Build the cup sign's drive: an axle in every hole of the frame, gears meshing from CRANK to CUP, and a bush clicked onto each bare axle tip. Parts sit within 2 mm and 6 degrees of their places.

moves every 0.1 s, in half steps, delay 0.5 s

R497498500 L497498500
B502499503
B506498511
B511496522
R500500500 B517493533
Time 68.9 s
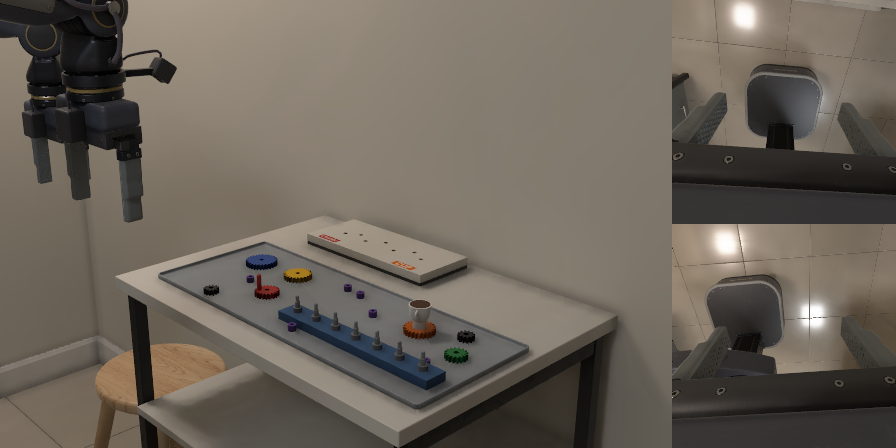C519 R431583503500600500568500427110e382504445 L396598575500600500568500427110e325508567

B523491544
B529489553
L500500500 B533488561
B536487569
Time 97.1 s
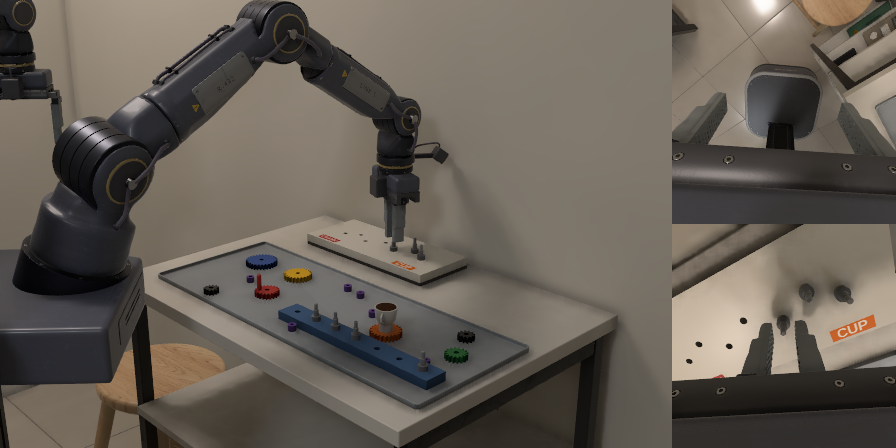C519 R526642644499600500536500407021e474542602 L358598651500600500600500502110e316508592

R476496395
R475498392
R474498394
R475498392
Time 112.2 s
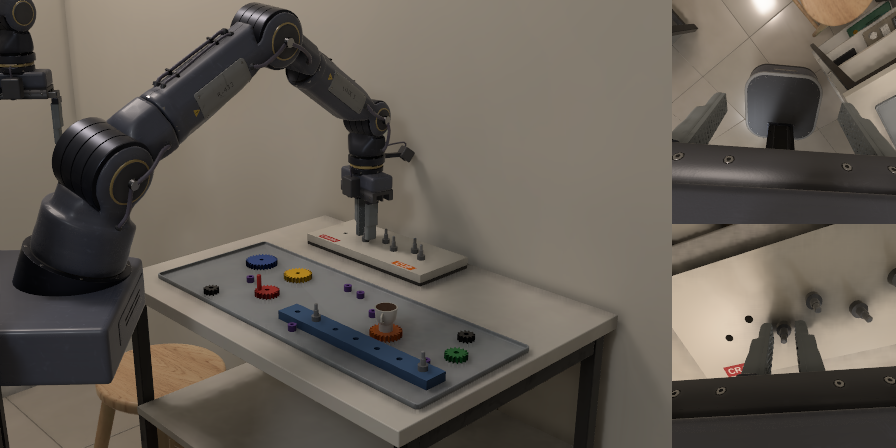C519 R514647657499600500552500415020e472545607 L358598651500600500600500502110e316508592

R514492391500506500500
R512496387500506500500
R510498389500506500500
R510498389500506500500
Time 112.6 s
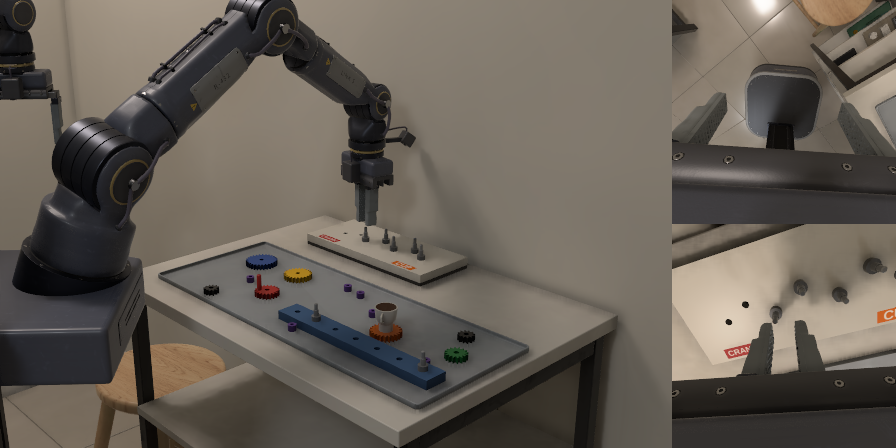C519 R514638651500600500551500414020e471535600 L358598651500600500600500502110e316508592

R513498389500506500500
R513498389500508500500
R512498390
R512498387500506500500
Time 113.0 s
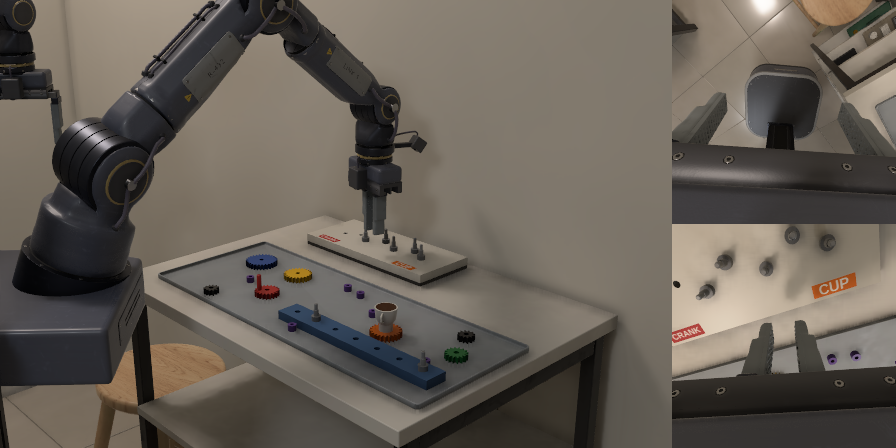C519 R517637632500600500547500412020e471529591 L358598650500600500600500502110e316508592

R512498387500506500500
R512498390498508499500
R510498389498506499500
R512498387500506500500
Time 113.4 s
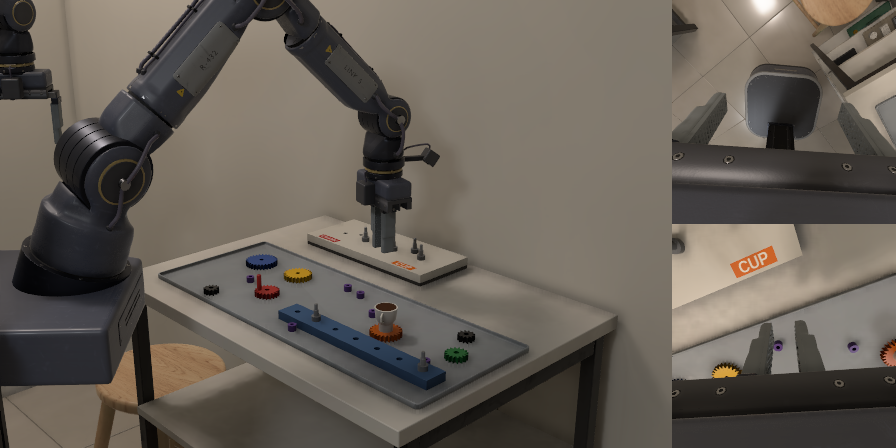C519 R520637609500600500543500410020e471523580 L358598651500600500600500502110e316508592

R512498390500506500500e509500459
R513498386500506500500
R512498390500506500500
R512498390500506500500
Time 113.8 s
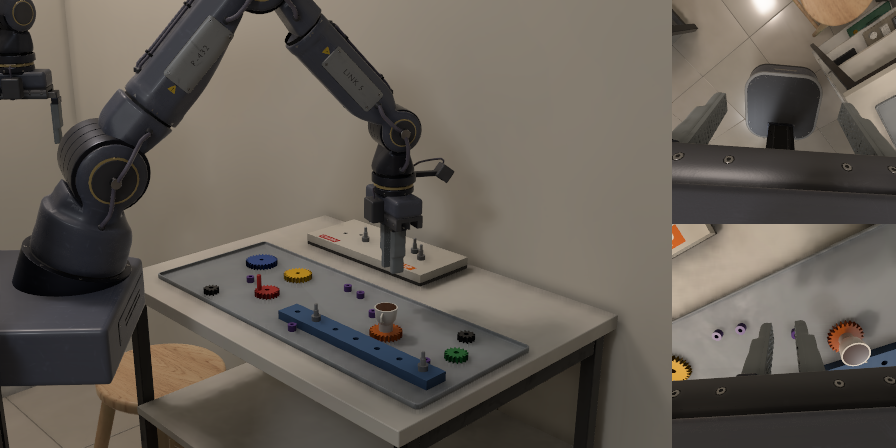C519 R522637586500600500539500408020e471520571 L358598650500600500600500502110e316508592

R512500390498506499500
R510504389500506500500
R510516399500506500500
R507532422500506500500
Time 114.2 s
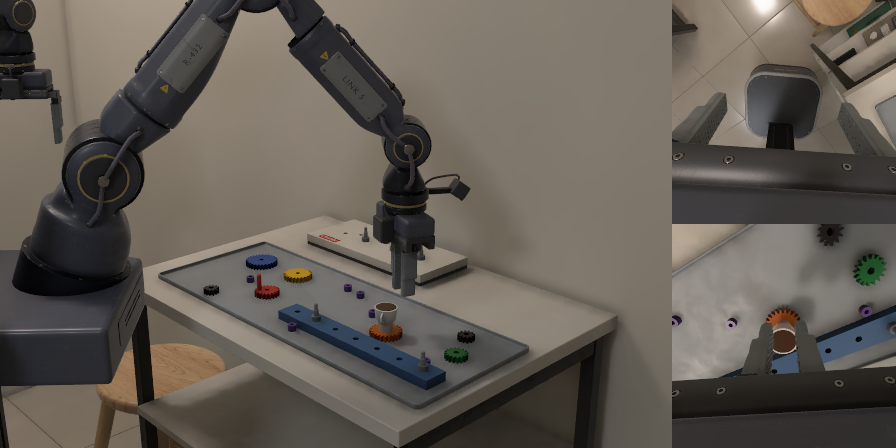C519 R525637562500600500535500406020e472520563 L358598651500600500600500502110e316508592

R503544454
R502548478498502499500
R499538494
R499518502
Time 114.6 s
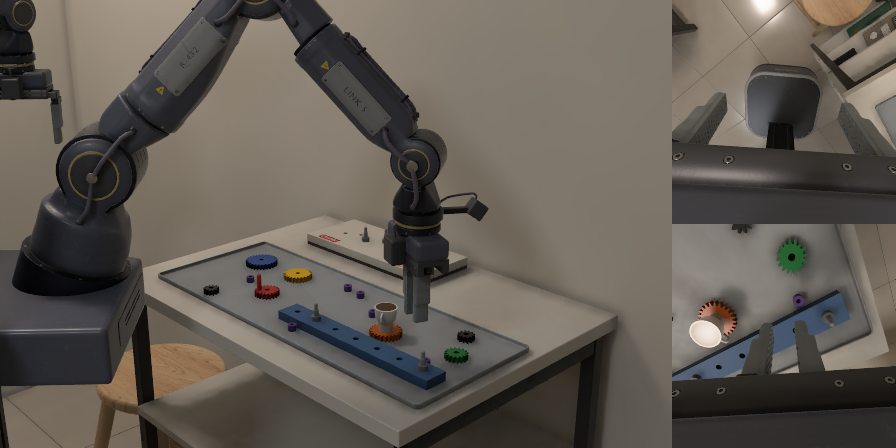C519 R528638537500600500530500405020e477524554 L358598651500600500600500502110e316508592

hold
hold
hold
R498498499500500500479
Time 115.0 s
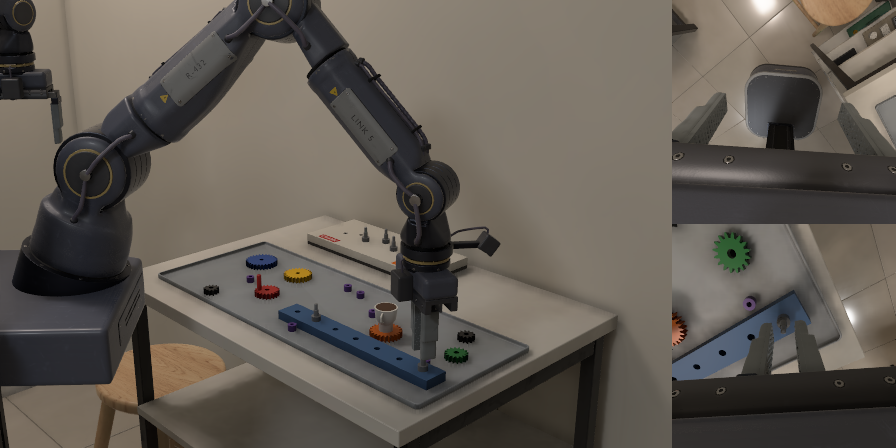C519 R529646528500600500528500404020e481529551 L358598650500600500600500502110e316508592

hold
hold
hold
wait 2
R497488498
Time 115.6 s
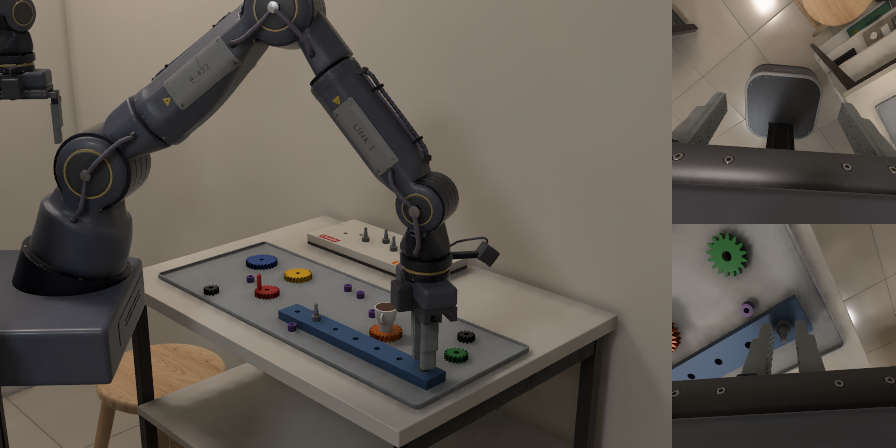C519 R529648529500600500528500404020e483530551 L358598650500600500600500502110e316508592

R497472498
R498458499
R498454499
R497448510
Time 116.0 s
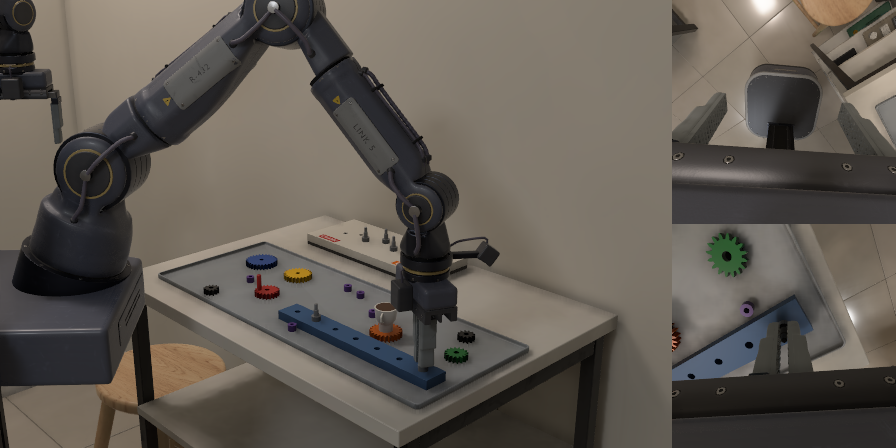C519 R529648529500600500528500404007e483530551 L358598650500600500600500502110e316508592

R494442531
R490444561500498500500
R487464589
R485482607502498501500
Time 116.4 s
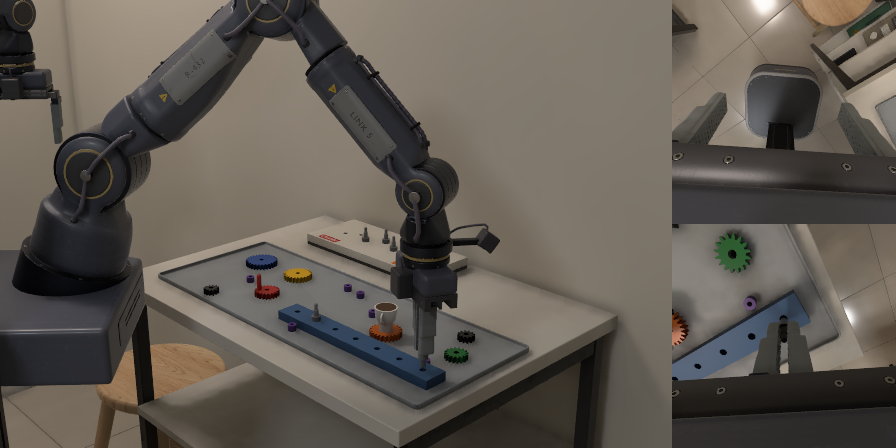C519 R529641529500600500528500404007e479526552 L358598650500600500600500502110e316508592

R486494613502498501500
R484498612500498500500
R484498612500498500500
R483498613
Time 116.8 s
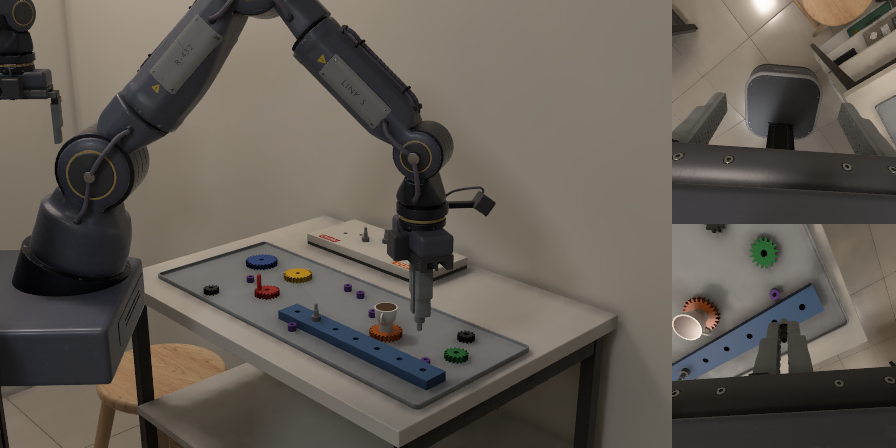C519 R527631540500600500529500404007e472519557 L357598650500600500600500502110e316508592

R484498612502496501500
R483498613
R484498615e503506528
R484498615501498498500
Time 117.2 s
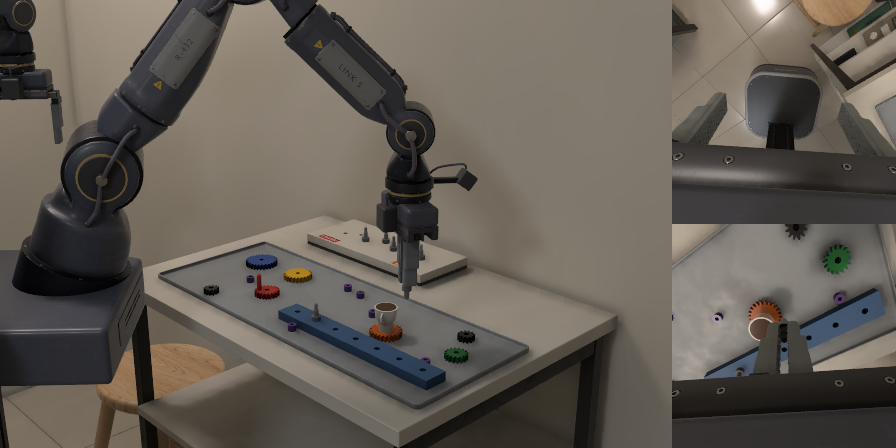C519 R525630561500600499530500405007e469517562 L358598651500600500600500502110e316508592

R485498610
R481500615
R484498612500498500500
R484498609
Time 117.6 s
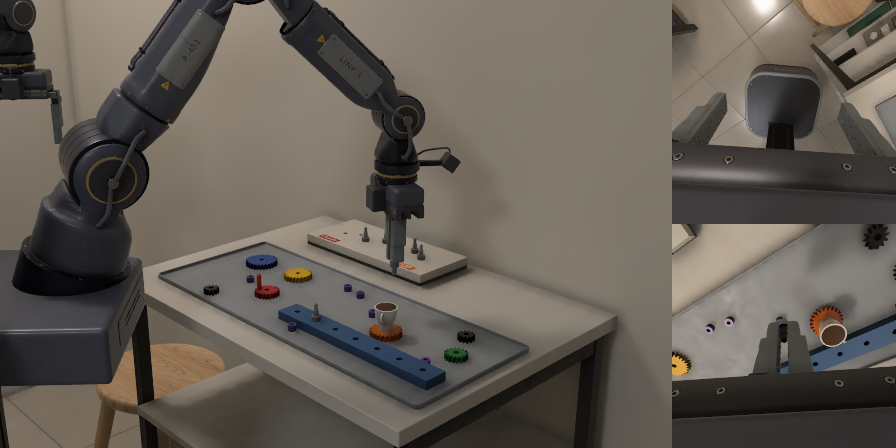C519 R522630585499600500532500405007e468517568 L358598651500600500600500502110e316508592

R485498610
R484498612503498500500
R482498610503496500500
R482498610
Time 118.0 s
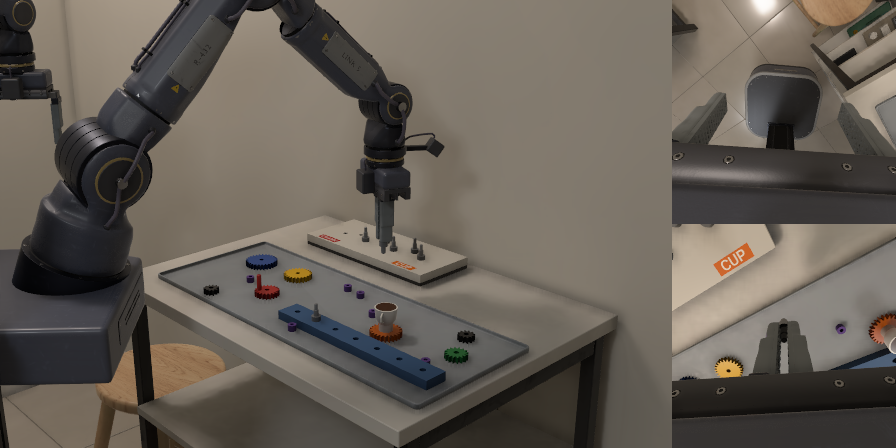C519 R519631609500600500533500405007e469520576 L358598651500600500600500502110e316508592

R483498613500498500500
R485504607500498500500
R486512603
R489524580501498498500
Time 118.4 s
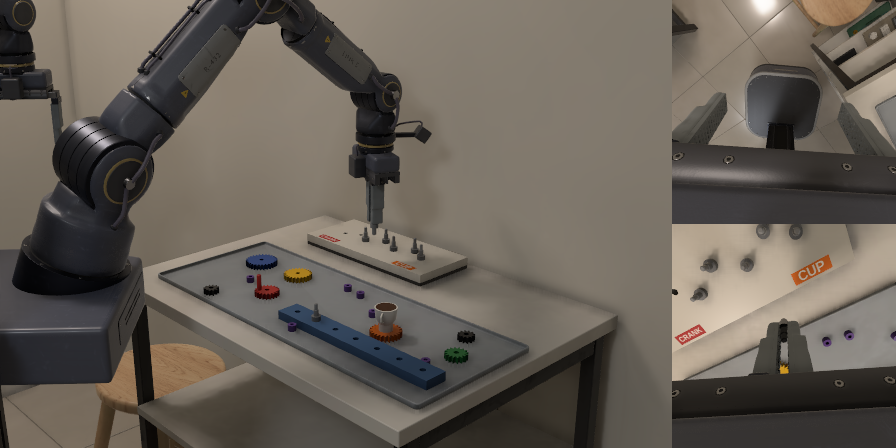C519 R516630633500600500534500406007e470525587 L358598651500600500600500502110e316508592

R492532549
R494528524
R498514506
hold
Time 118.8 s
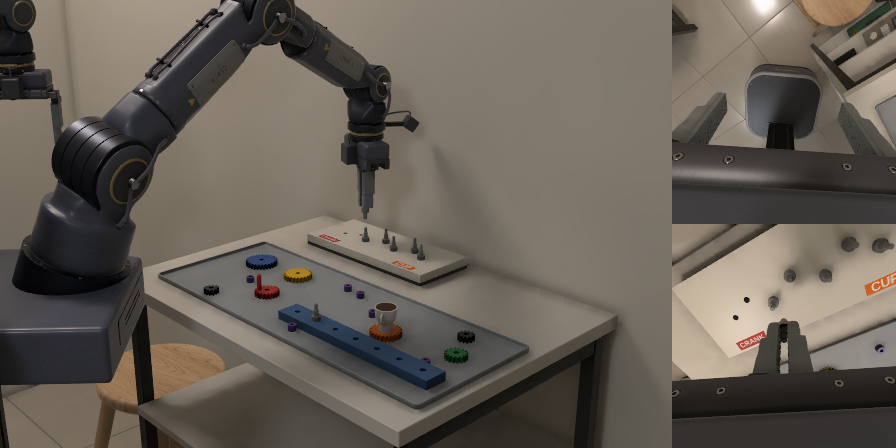C519 R513632659499600500536500407007e469537604 L358598651500600500600500502110e316508592

R500498497
hold
hold
R498514499
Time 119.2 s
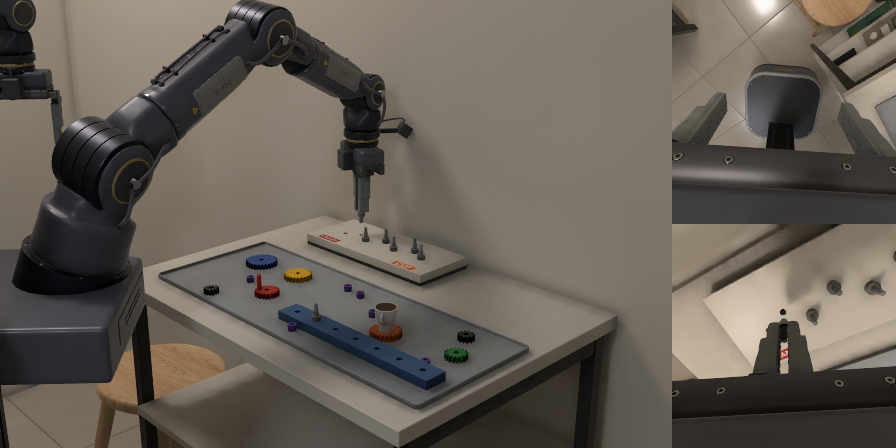C519 R512637666500600500536500407007e469544609 L358598651500600500600500502110e316508592

R498530499
R498534499
R497528498
R497524498
R498522499
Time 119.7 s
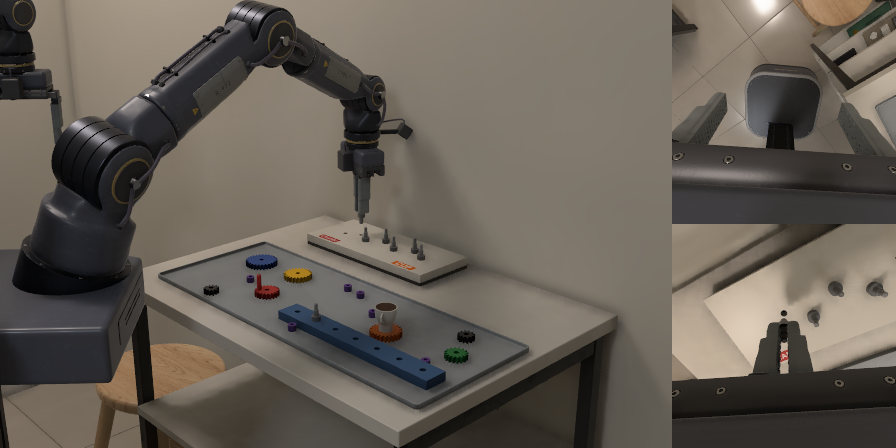C519 R512638666500600500536500407007e470545610 L358598651500600500600500502110e316508592

R500512497
hold
hold
R500500497500500500514
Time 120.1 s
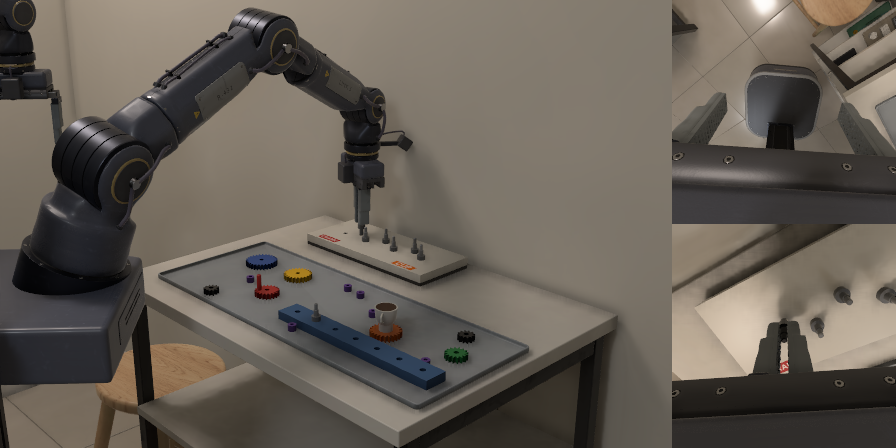C519 R512644666500600500536500407007e470548611 L358598651500600500600500502110e316508592

hold
hold
hold
hold
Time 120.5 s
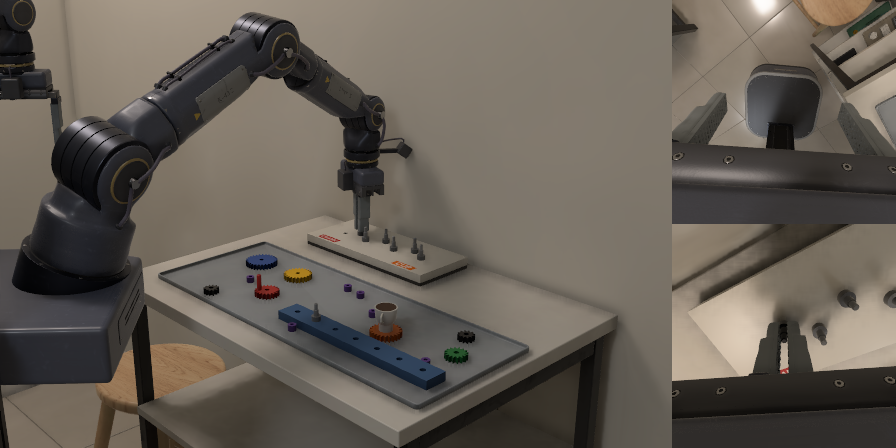C519 R512647666500600500536500407007e471549611 L358598651500600500600500502110e316508592

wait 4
R497496498
R497482498
R498456499
R495444481
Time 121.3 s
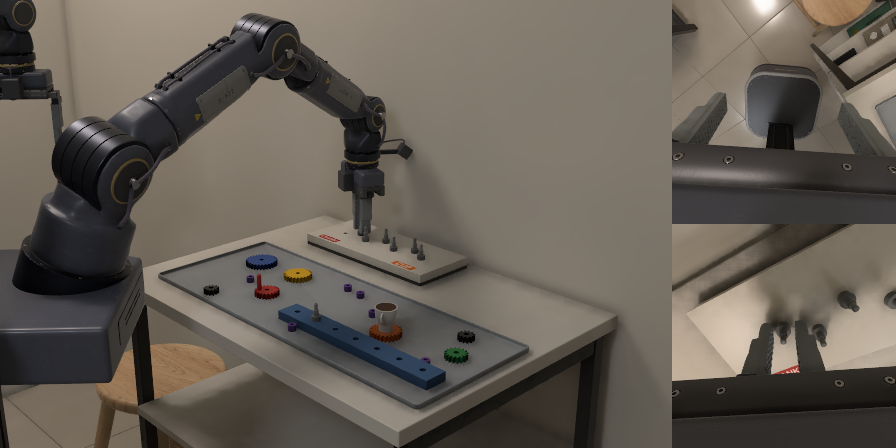C519 R512647666500600500536500407021e471549611 L358598651500600500600500502110e316508592

R488452450
R480470418e497434445
R476484398e498432435
R475492389
R476496388
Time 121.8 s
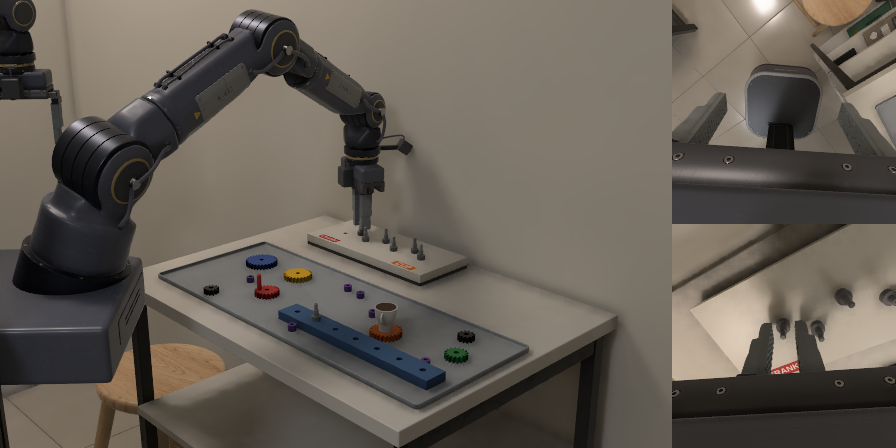C519 R512644666500600500536500407021e470547611 L358598651500600500600500502110e316508592

R474498386
R474498386
R474498386
R473498385
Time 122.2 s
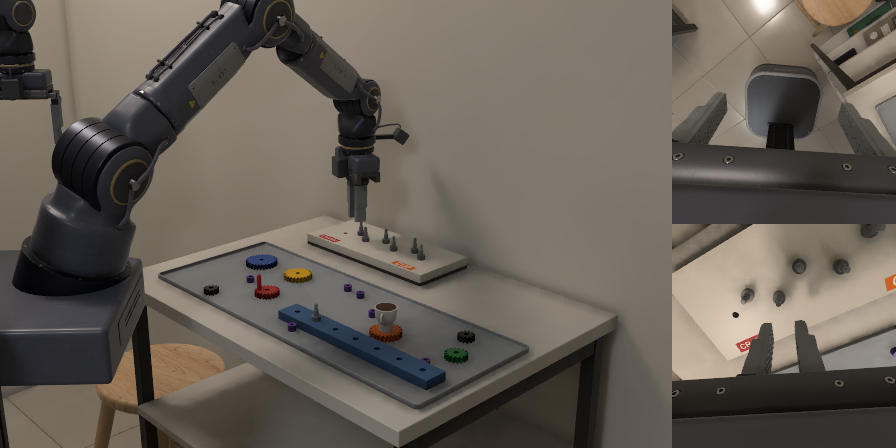C519 R509637652500600500536500407021e469534600 L358598650500600500600500502110e316508592

R474498386
R474498386
R474498386
R474498386
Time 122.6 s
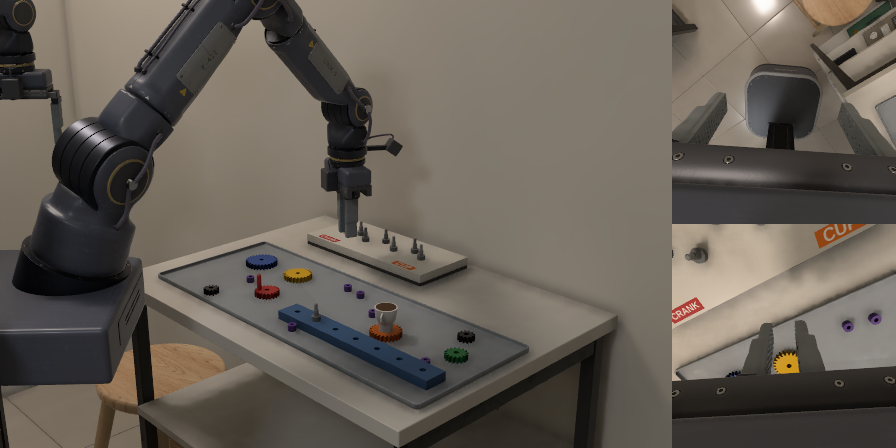C519 R504637629500600501536501407021e467522587 L358598651500600500600500502110e316508592

R476500385
R476504388
R477516399
R482530422
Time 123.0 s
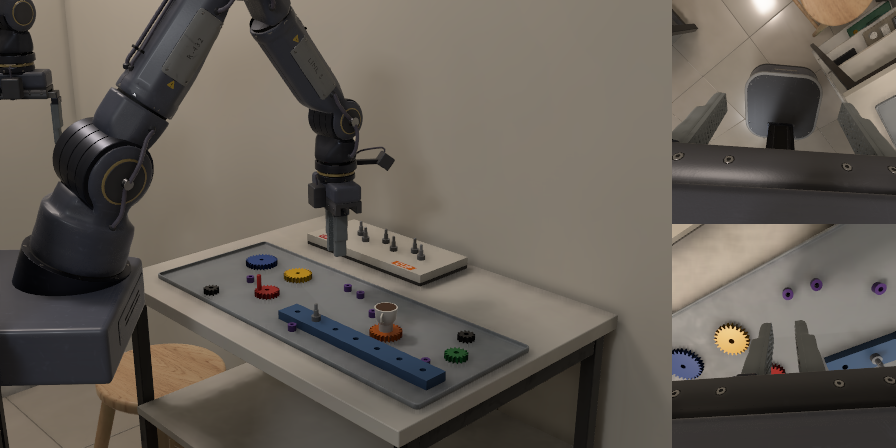C519 R499637605500600501536501407021e463515575 L358598651500600500600500502110e316508592

R488544447
R494550475
R498538493
R498518499
